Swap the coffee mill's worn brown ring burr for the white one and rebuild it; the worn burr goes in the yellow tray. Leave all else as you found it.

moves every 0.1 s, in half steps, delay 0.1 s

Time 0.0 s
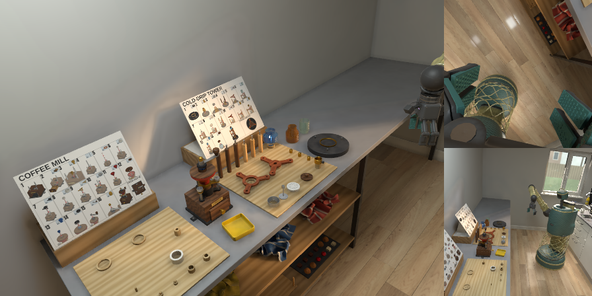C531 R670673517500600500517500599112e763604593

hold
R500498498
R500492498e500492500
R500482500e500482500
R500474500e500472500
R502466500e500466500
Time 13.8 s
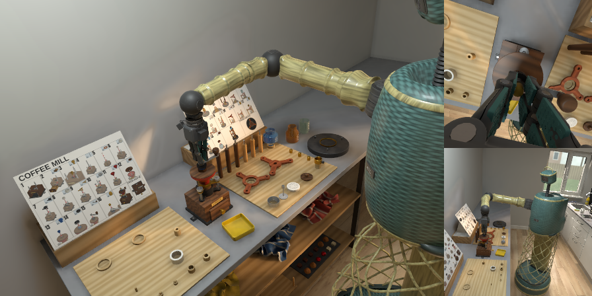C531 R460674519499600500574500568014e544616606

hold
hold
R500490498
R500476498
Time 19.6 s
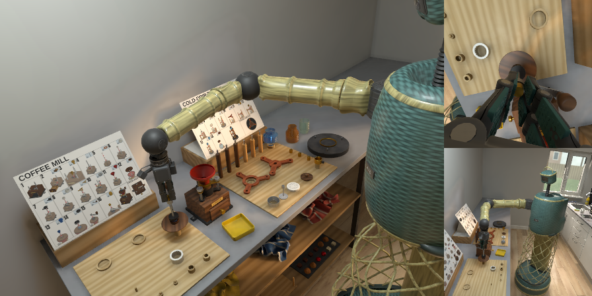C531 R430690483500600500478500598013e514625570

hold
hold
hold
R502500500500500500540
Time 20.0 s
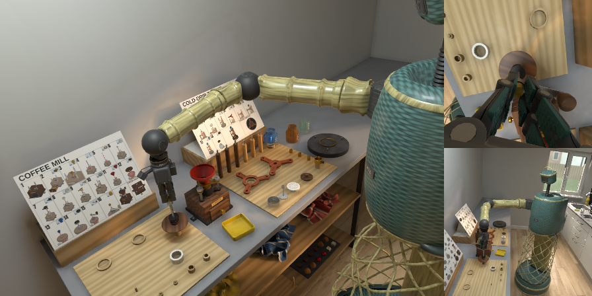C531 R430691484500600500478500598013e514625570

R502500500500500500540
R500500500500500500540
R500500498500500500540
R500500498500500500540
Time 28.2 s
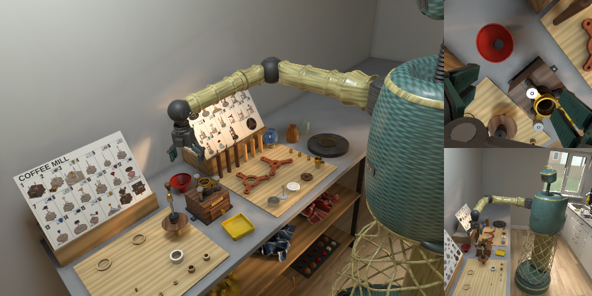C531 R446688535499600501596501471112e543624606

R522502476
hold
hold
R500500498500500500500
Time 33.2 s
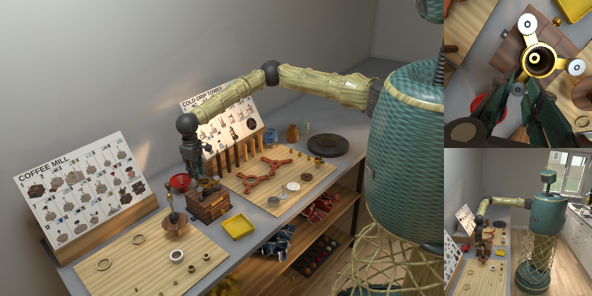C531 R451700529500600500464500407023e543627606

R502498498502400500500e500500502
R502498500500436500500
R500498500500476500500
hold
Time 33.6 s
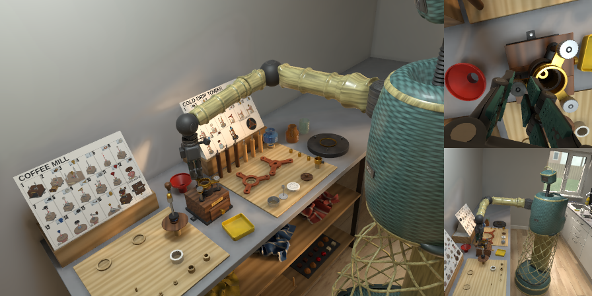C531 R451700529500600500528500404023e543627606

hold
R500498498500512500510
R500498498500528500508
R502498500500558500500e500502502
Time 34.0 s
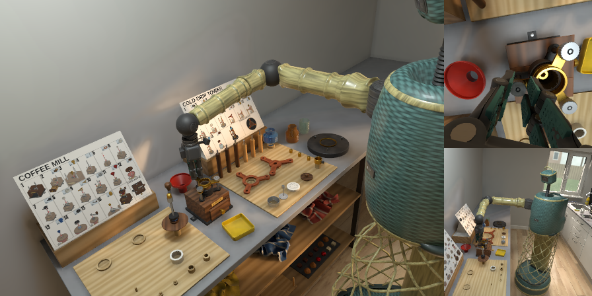C531 R451700529500600500527500404025e543627606

R502500500500586500500
R502500500500600500500e498502500
R500500498500602502500e498504500
R500500498500602502500
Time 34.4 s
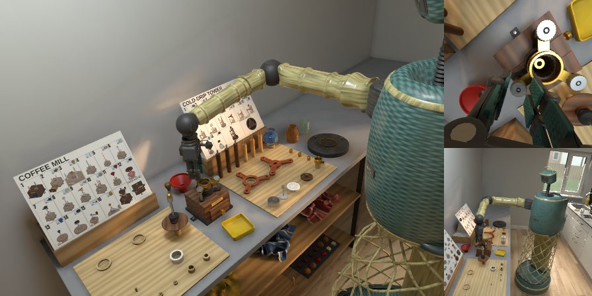C531 R452700529500600500471500404031e543627606

R500500498500602500500e500502502
R500498498500600500500
R502500500500602500500e500504502
R500498500500602502500
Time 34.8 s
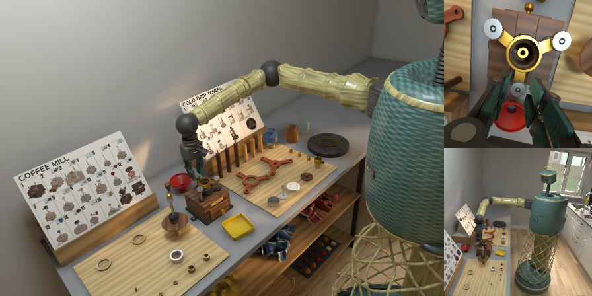C531 R452700529500600500413500450031e543627606

R502500500500600502500e500502502
R500498498500600502500
R500500498500602500500e498504500
R500498498498602500500
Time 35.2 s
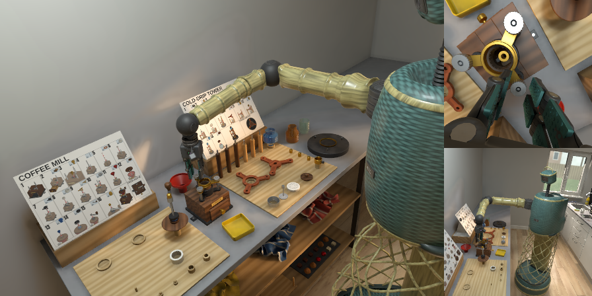C531 R452700529500600500403500524031e543627606

R502500498500602500500e500504502
R502498500500602502500
R500500498500600502500e500502502
R500498498500602500500
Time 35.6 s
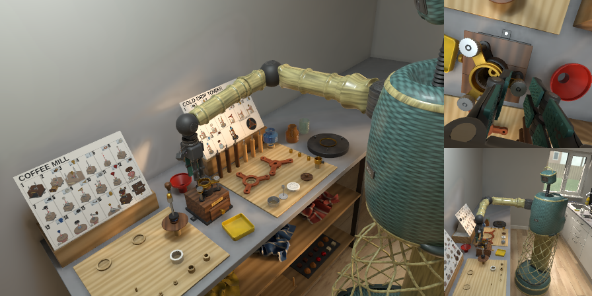C531 R452700529500600500446500584031e543628606

R502500498500602500500e498504500
R500500500500600502500
R500500500500600502500
R500498500498602500500
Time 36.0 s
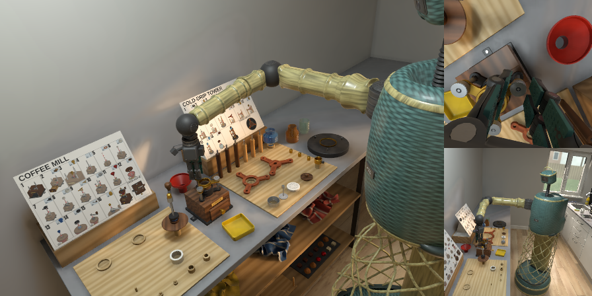C531 R452700529500600501518499598031e543628606

R502498498498602500500
R502500498500602500500
R500500498500602502500
R500498498500602502500
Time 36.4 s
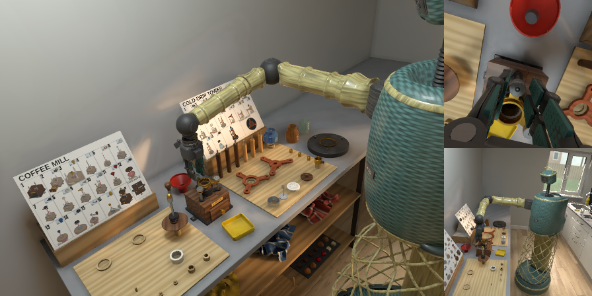C531 R452700529500600500581500559031e543625606

R502500500500600500500
R500498498500600500500
R500500498500582502500
R500498498500544502500
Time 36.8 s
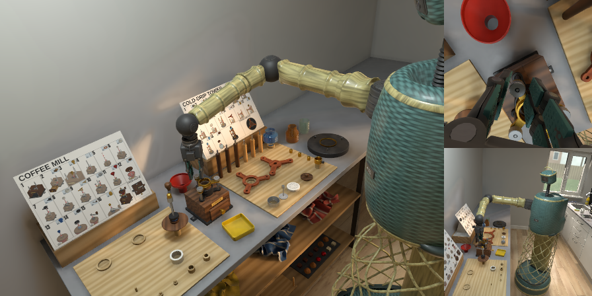C531 R452700529500600501599500487031e542621605

hold
hold
hold
R502500500500500500489
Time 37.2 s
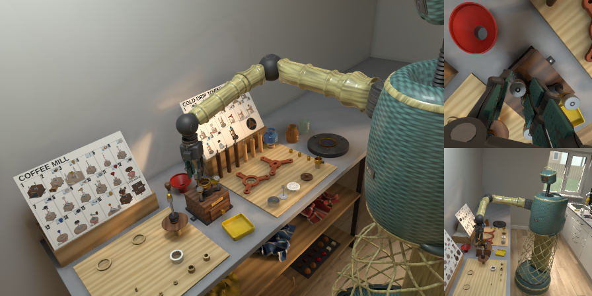C531 R451700529500600501595500468031e542620605

R502500500500492500500
R500500498500456498500
R500498498500418498500e500502500
R500498498500400500500
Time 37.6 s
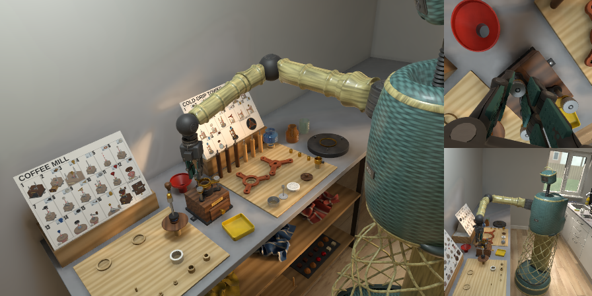C531 R452700529500600500598500481023e542620605

R502498498500396500500e502504502
R502498498500396498500
R502498498500396498500e498506498
R502498498500398500500
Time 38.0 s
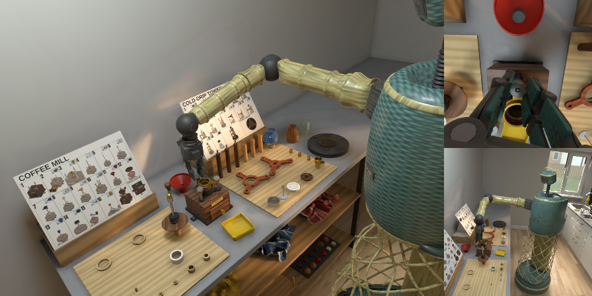C531 R451700529500600500584500554023e542621605

R502498498500396500500e500508502
R502498498502396500500
R502498498502396498500e498502498
R502498498502396498500
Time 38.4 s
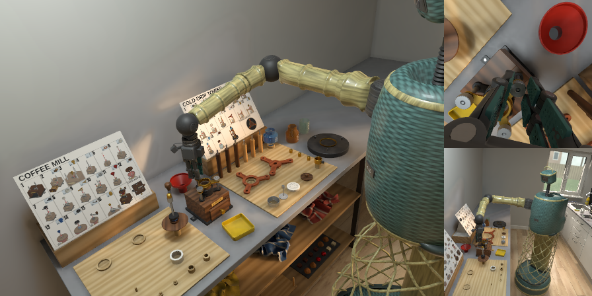C531 R451700529500600500523500597023e543621605

R502498500500398498500e500504500
R502498500500398500500
R502498500500396500500e500502500
R502498500502396500500e500504500
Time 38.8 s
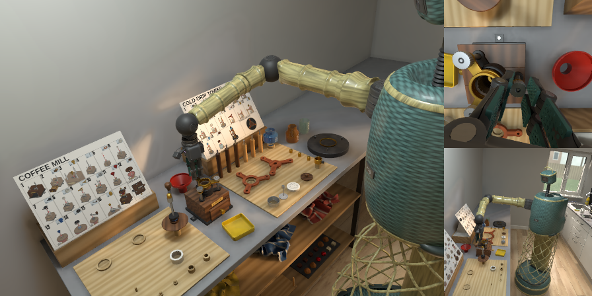C531 R451700529500600500449500586023e542622605

R502498500502396500500
R502498500502396500500e500500500
R502498500502396498500
R502498500502396498500e500502500
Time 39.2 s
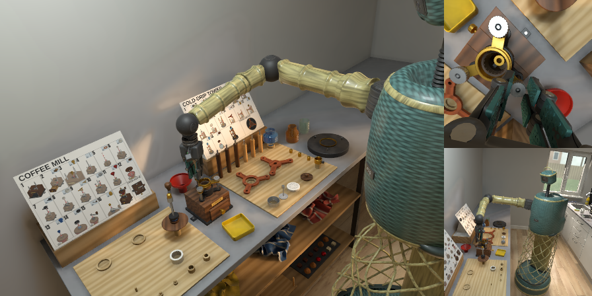C531 R451700529500600500403500525023e543622605

R502498500500396500500e500504500
R500498500500396500500e502504502
R500498500500396498500
R500498500502396500500e498504500
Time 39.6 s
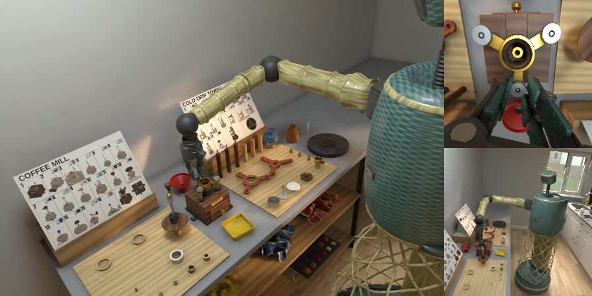C531 R452700529500600500413500450023e543622605

R500498500502396500500
R500498500500398500500e500500500
R500498500500398500500e502506502
R500498500500396500500
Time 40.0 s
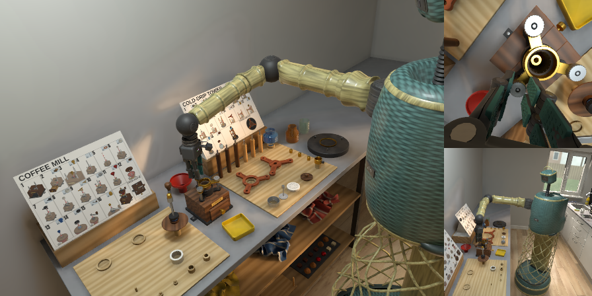C531 R452700529500600500473500404023e543622605

R500498500502416500500e500500500
R500498500502456500500
hold
R500498498500498500500
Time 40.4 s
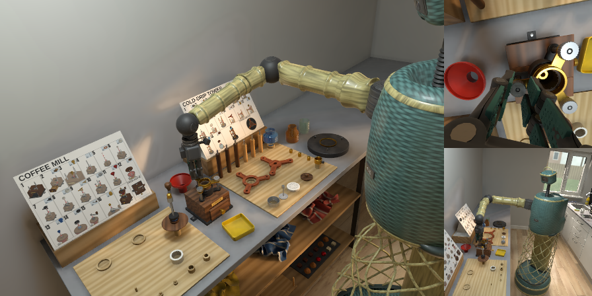C531 R452700529500600500530500404023e543623606

hold
hold
R500498500500512500510
R500498500500530500508
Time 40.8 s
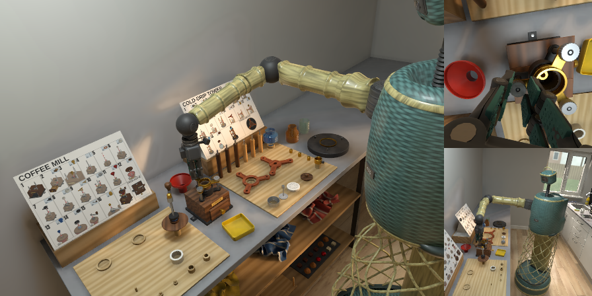C531 R452700529500600500530500404023e543623606

R502500498500558500500e500500500
R502500498500586500500
R502500498500598500500e500500500
R500498498500602502500
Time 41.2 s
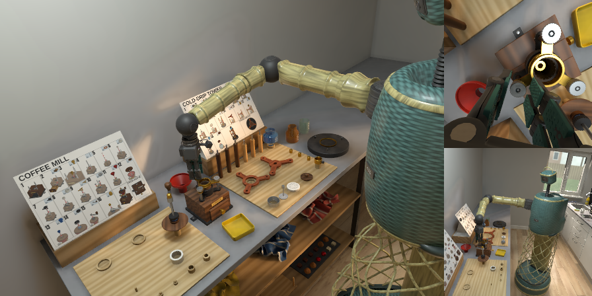C531 R452700529500600500480500402031e543622605

R502500500500602502500e500502500
R500498500500602500500
R502500500500600500500e500500500
R500500498500602502500
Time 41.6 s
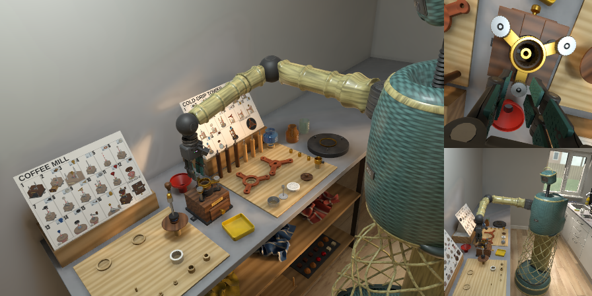C531 R452700529500600500418500442031e543622605

R500500498500602502500e500500500
R500498498500602500500
R502500500498602500500e500502500
R500498498500600502500e502502502
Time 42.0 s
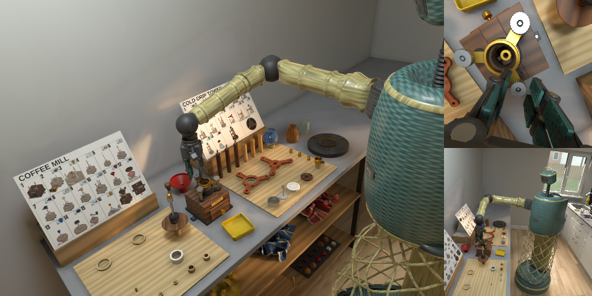C531 R452700529500600500401500515031e542622605

R502498500500600500500
R500498498500602500500e500498500
R500500498500602500500
R500500498500602502500e498502498
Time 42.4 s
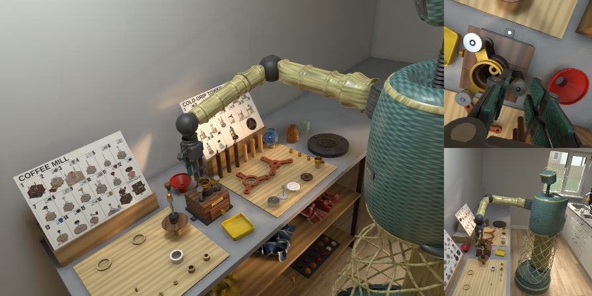C531 R452700529500600500438500579031e543622605

R500498500500602502500
R502500500500600500500e502500502
R502498498500600500500
R500500498500602500500e500500500
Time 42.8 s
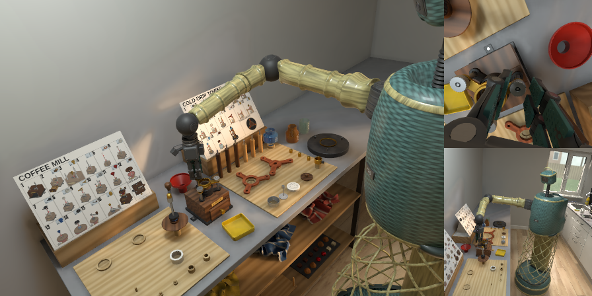C531 R452700529500600500509500600031e542621605

R500498500500602502500
R502500500500600502500e502500502
R500498498500600502500
R500500498498602500500e498502498
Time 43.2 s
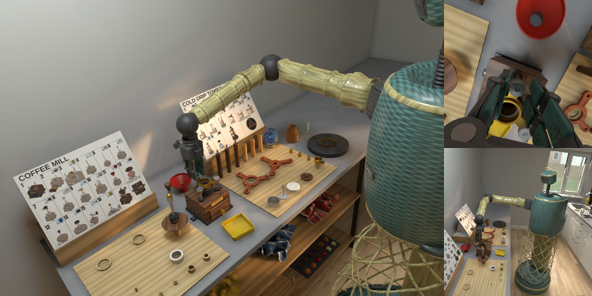C531 R452700529500600500575500566031e543621605

R500498498498602500500e500506502
R502500500500602500500
R500500500500602502500e500498500
R502500498500582502500
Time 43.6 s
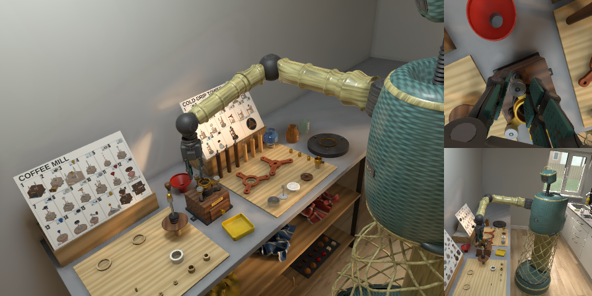C531 R452700529500600500600500496031e542620605

R500498500500542500500
R500498500500512500500
hold
hold
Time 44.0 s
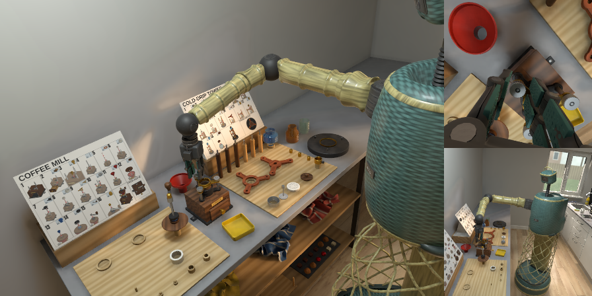C531 R452700529500600500595500468031e542620605

R500498498500498500489
R500498498500492500500
R500498498500458500500e500502500
R502498498500418500500
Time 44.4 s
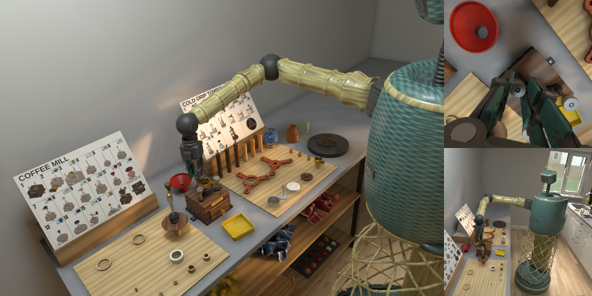C531 R452700529500600500597500474024e542620605

R502498498500400500500e500502500
R502498498500396498500e500504500
R502498498500396498500e500504500
R502498498502396500500e500502500
